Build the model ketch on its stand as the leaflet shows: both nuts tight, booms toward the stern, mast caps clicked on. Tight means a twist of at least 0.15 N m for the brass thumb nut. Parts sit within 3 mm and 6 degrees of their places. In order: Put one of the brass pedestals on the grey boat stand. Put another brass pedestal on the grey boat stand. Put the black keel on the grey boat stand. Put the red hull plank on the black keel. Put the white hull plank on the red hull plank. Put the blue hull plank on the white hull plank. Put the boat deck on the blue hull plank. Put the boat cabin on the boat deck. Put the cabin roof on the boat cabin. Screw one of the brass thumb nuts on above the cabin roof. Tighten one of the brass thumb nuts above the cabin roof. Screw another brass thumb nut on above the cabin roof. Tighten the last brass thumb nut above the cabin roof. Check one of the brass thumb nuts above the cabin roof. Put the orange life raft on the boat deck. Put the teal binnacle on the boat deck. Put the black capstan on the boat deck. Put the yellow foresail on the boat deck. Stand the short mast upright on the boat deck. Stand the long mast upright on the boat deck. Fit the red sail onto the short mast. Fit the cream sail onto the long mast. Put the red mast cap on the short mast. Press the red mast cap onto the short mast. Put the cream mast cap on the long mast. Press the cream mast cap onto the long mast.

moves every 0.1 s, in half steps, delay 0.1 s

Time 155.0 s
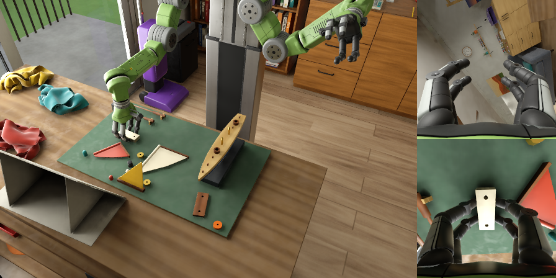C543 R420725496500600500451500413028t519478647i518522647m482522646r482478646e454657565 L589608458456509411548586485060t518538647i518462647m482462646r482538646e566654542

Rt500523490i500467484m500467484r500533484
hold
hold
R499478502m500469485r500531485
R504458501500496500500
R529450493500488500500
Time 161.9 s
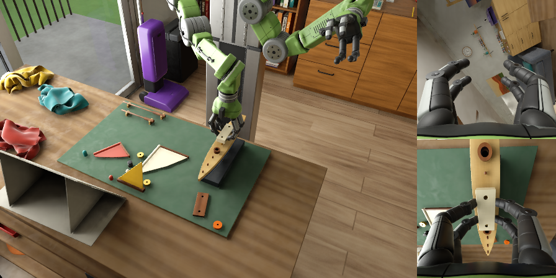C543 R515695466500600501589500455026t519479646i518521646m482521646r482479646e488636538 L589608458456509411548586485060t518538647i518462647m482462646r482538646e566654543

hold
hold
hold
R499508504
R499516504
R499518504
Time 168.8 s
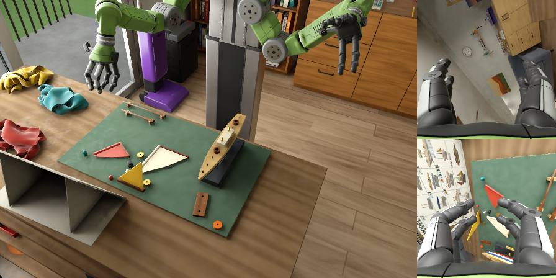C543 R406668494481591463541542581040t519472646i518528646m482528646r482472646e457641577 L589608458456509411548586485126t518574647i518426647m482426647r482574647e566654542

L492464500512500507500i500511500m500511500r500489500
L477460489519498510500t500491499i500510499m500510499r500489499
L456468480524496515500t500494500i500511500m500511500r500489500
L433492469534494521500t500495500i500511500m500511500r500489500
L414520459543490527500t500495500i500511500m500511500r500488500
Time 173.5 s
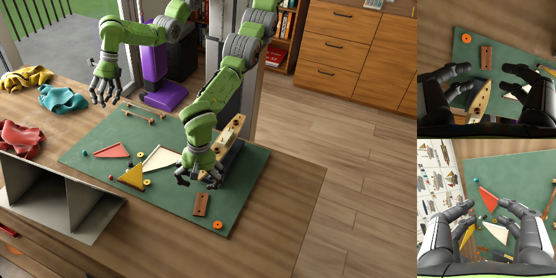C543 R406686494481591463541542581040t519472646i518528646m482528646r482472646e457657578 L494696408500600501401500517047t518532631i518468631m482468631r482531630e524627479

R500540502e497544497 L501540504e500542498
R500542502e498544499 L501542504e500542498
R500542502e500544498 L500540502e500540498
R500540502e498544499 L502540501e500542498
R500542502e498544499 L502540501e500542498
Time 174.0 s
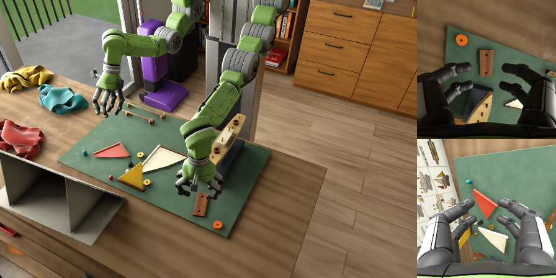C543 R406698494481591463541542581040t519472646i518528646m482528646r482472646e457669578 L493708408500600500401500517047t518532631i518468631m482468631r482531630e524639479

R500544502e500544498 L503544503e500542498
R500542502e500544498 L501542504e500540498
R500534502e497542497 L501534504e500538500
R500524502e497534497 L501522504e500532500
L501510504
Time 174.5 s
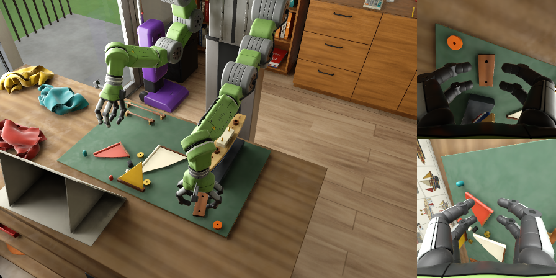C543 R406709494481591463541542581040t519472646i518528646m482528646r482472646e457680578 L494719408500600500401500517047t518532631i518468631m482468631r482531630e525650479

hold
R502500501
hold
hold
hold
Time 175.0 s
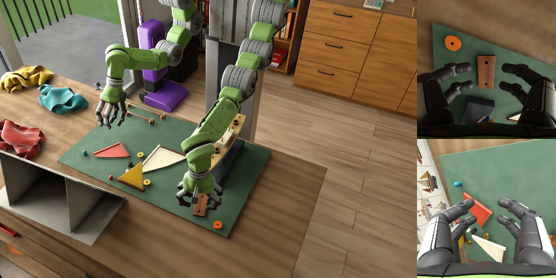C543 R406710494481591463541542581040t519472646i518528646m482528646r482472646e457681578 L494719409500600501401500517047t518532631i518468631m482468631r482531630e524651479

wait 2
L502516501
L502534501
L502540501498500500500
L502538501
L503530503
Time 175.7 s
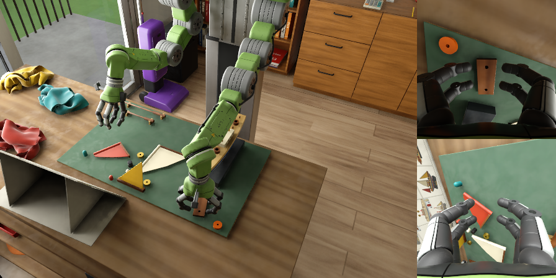C543 R406710494481591463541542581040t519472646i518528646m482528646r482472646e457681578 L494727408500600500401500517047t518532631i518468631m482468631r482531630e524653478

L501520504
hold
L501504504
hold
hold
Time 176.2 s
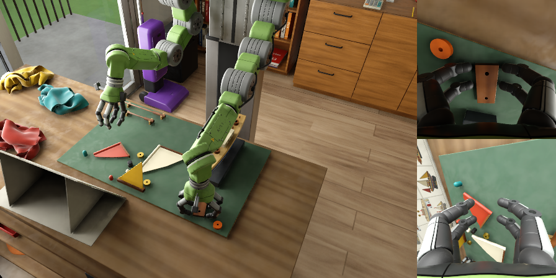C543 R406710494481591463541542581040t519472646i518528646m482528646r482472646e457681578 L494730408500600500401500517047t518532631i518469630m482469630r482531630e524653478

Lt500498500i500503501m500502501r500498501
Lt500492500i500508501m500508501r500492501
Lt500499500i500502500m500502500r500498500
R500498502 Lt500495498i500509497m500509497r500491497
Lt500492496i500514494m500514494r500486494
Lt500490496i500515494m500515494r500485494
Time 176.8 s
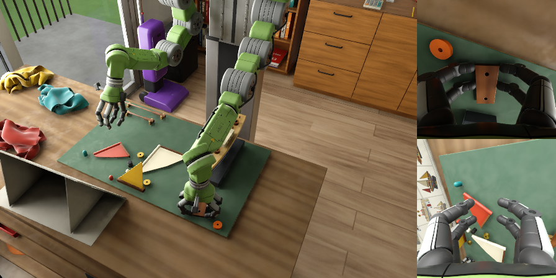C543 R406710494481591463541542581040t519472646i518528646m482528646r482472646e457681578 L494730408500600500401500517034t518526629i518476629m482475629r482525629e524653478

Lt500492498i500512496m500513496
Lr500487496
hold
Li500512495r500487495
hold
L503498505
L507484504
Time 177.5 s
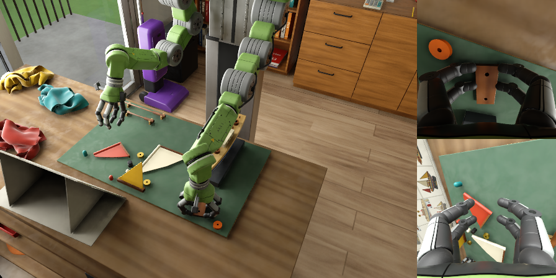C543 R406709494481591463541542581040t519472646i518528646m482528646r482472646e457681578 L494730408500600500401500517033t518525630i518476629m482476629r482524629e524654478

L513468501
L530466495
L548478493
L548486493
L535492494
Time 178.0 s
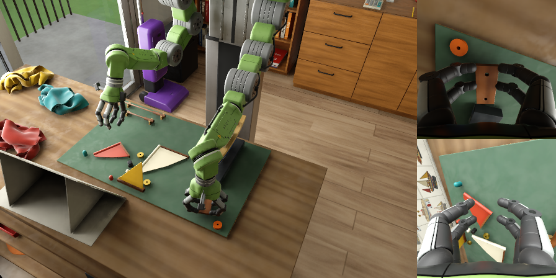C543 R406709494481591463541542581040t519472646i518528646m482528646r482472646e457681578 L501724406500600499401500516033t518525630i518476629m482476629r482524629e529654479

L518496500
hold
hold
hold
hold
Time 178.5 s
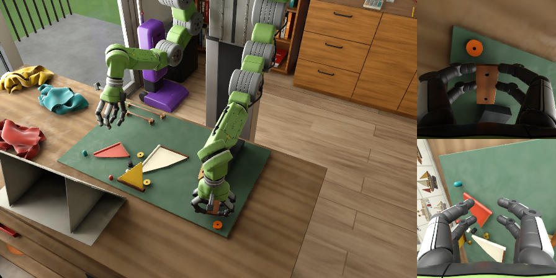C543 R406709494481591463541542581040t519472646i518528646m482528646r482472646e457681578 L504724406500600500401500517033t518525630i518476629m482476629r482524629e530654479

hold
R500492502 L500492502
R500482502e500484498 L500482502e499484496
R500470502e500470498 L500468502e499470496
R500458502e500462498 L501456504e499460496
R501450504e497456497 L501448506e500454498
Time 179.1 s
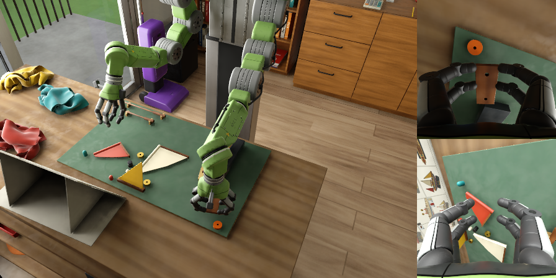C543 R406705494481591463541542581040t519472646i518528646m482528646r482472646e457675578 L504719405500600500401500517033t518525630i518476629m482476629r482524629e530649479

R500448502e497454497 L501446504e499452496
R500454502e497456497 L501454504e499454496
R500454502e500456498 L501456504e499454496
R500456502e500456498 L502454501e499452496
R500456502e500458498 L502454501e499454496
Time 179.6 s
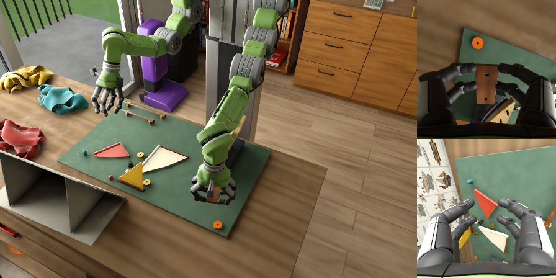C543 R406691494481591463541542581040t519472646i518528646m482528646r482472646e457663578 L504706406500600500401500517033t518525630i518476629m482476629r482524629e530636479

R500458502e500460498 L501458504e499456496
R500458502e500458498 L501458504e499456496
R500456502e500458498 L501454504e499456496
R500458502e500460498 L501456504e499456496
R500458502e500460498 L501458504e499456496
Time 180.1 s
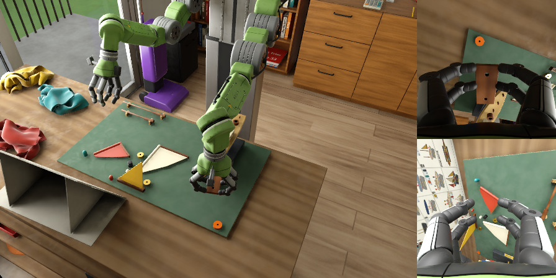C543 R406679494481591463541542581040t519472646i518528646m482528646r482472646e457651578 L504693406500600500401500517033t518525630i518476629m482476629r482524629e530625479

R500460502e500460498 L501460504e499458496
R500460502e500460498 L501458504e499458496
R502462501e500462500 L501462504e499458496
R502470501e500464502 L501470504e499462494
R500484502e500478500 L501482504e499476494
